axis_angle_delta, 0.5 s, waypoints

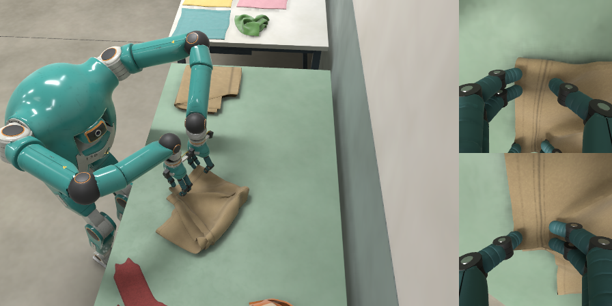R 477 38 852, 0 0 -100, 100 -10 0, 32, tips 0 -25 145, 12 24 147, -12 24 147. L 490 162 847, -1 1 -100, 100 -9 -1, 31, tips 0 25 145, 12 -24 146, -12 -23 146. Base. Camera 1157 -623 2099, -37 54 -75, 84 54 -3

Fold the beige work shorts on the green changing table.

right position: 0.2 -0.1 -2.6; rotation: 0.47 -0.88 0.03 0.1; gripper: 3.2; thumb: 0.0 0.0 0.0; index: 0.0 -0.1 -0.1; middle: 0.0 0.0 -0.1
left position: 0.2 -0.2 -2.4; rotation: -0.70 -0.66 0.27 0.1; gripper: 3.2; thumb: 0.0 0.0 0.0; index: 0.0 0.0 0.0; middle: 0.0 0.0 0.0
